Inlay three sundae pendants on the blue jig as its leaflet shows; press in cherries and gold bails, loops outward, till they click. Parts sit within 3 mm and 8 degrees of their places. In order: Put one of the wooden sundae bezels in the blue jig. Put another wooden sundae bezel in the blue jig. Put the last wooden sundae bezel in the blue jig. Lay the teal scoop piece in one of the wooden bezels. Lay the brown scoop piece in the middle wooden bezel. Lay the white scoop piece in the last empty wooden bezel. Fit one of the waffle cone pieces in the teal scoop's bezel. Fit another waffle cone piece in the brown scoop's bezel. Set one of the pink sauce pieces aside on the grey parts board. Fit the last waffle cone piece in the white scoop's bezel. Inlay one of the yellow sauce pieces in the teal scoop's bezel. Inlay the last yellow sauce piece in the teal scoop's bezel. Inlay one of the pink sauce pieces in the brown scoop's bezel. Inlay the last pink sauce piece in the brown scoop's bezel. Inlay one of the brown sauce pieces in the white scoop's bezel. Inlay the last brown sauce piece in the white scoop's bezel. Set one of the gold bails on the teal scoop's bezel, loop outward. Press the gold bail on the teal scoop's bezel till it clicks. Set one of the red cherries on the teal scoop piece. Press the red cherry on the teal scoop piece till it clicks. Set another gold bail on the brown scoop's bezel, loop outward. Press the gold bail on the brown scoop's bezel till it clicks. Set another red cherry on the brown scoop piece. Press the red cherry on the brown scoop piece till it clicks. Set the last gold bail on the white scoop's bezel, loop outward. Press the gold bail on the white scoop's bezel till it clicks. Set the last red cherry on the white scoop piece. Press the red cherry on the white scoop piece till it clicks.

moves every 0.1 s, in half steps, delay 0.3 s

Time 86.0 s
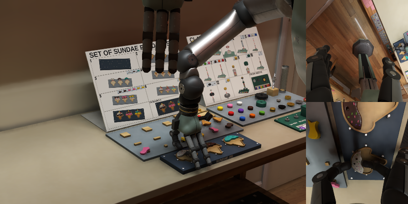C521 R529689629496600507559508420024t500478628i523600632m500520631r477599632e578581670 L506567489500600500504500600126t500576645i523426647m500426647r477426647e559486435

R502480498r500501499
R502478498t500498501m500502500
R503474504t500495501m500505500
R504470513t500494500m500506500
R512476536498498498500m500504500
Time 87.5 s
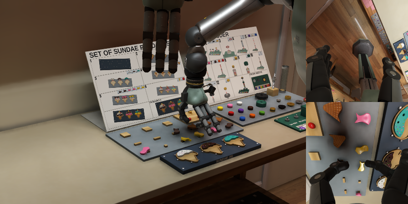C521 R538681670501600499568498427035t500473629i523602629m500526631r477603629e595562678 L506567489500600500504500600126t500576645i523426647m500426647r477426647e559486435

R503508506
R502504500
hold
hold
R500514500
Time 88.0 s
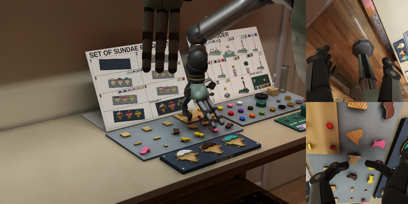C521 R542683684503600496571495430035t500473629i523602629m500526631r477603629e595563678 L506567489500600500504500600126t500576645i523426647m500426647r477426647e559486434

R498526502502498498500
R500526500
R500518498
R502510498
R502504498
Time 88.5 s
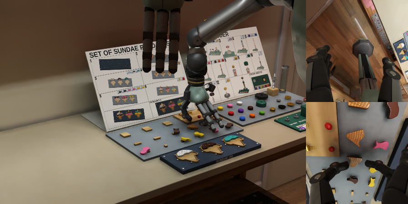C521 R541687684504600497572495431035t500473629i523602629m500526631r477603629e593566677 L506567489500600500504500600126t500576645i523426647m500426647r477426647e559486434

R502500498
R502498498
Rt500503500m500498499
Rt500506500m500495499
Rm500495500
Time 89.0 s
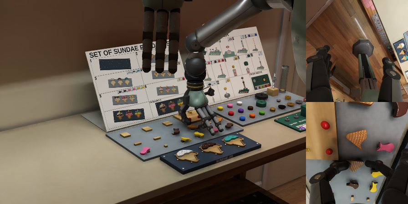C521 R541690684505600497572495431035t500473629i523602629m500526631r477603629e592567677 L506567489500600500504500600126t500576645i523426647m500426647r477426647e559486434

Rm500495500
Rt500499500m500499500
Ri500497502m500498499r500497503
Ri500496504r500495504
Rt500501499m500498499
Ri500496503
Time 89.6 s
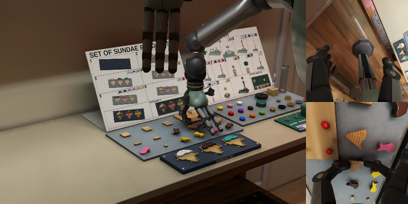C521 R541690684504600497572495431029t500476629i523602629m500523631r477603629e592567677 L506567489500600500504500600126t500576645i523426647m500426647r477426647e559486434

Ri500499501r500498502
hold
Ri500499501
Ri500500499r500499500
R502496498i500500499r500501499
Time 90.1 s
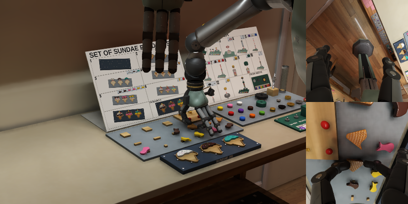C521 R541690684505600497572495431029t500475629i523598633m500522630r477598633e592567677 L506567489500600500504500600126t500576645i523426647m500426647r477426647e559486434

R502494498i500499500r500501499
R502494500i500498501r500499500
R502494500i500499502m500498500r500499501
R502490498i500499501
R502484498
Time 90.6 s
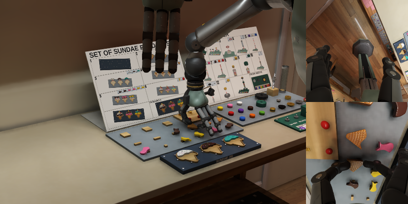C521 R541690684505600497572495431028t500476628i523597633m500521630r477597634e593567677 L506567489500600500504500600126t500576645i523426647m500426647r477426647e559486434

R502476498
R502474498
R502476498
R502484498
hold
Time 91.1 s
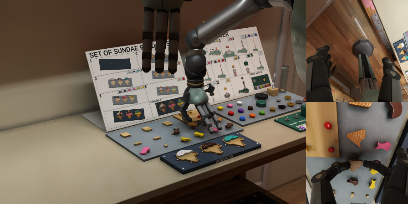C521 R541686684504600497572495431028t500476629i523595635m500521631r477596635e594564677 L506567489500600500504500600126t500576645i523426647m500426647r477426647e559486434

hold
hold
R502492500
R504488497
R512486488500504500500
R527488477500508502500
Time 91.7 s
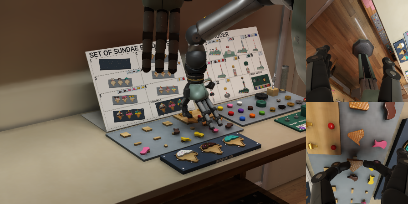C521 R541683684505600497572495431028t500476629i523596635m500521631r477596635e595563678 L506567489500600500504500600126t500576645i523426647m500426647r477426647e559486434

R551492457500512502500
R572496435500516502500
R584496423503522504500
R589496418503524504500
R593498415501524504500
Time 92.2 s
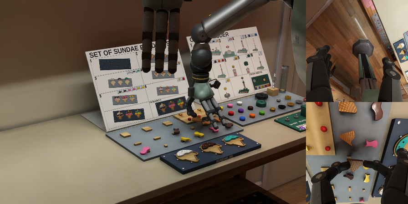C521 R549681678503600497567496426028t500476629i523596635m500521631r477596635e602555679 L506567489500600500504500600126t500576645i523426647m500426647r477426647e559486434

R586500420501522504500e530472497
R576506432500518502500
R556512448500514502500
R535518470500508500500
R516522485
